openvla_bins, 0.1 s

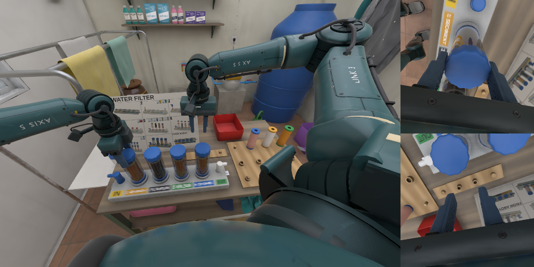R -6 -18 496, 0 75 67, -100 0 1, 34. L -259 82 471, 0 75 67, -17 -66 73, 57. Base. Head -35 42. Camera 560, 0 -74 -67

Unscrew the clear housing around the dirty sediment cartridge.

128 128 128 128 128 128 79 128 128 128 128 103 105 109 128 128 128 128 128
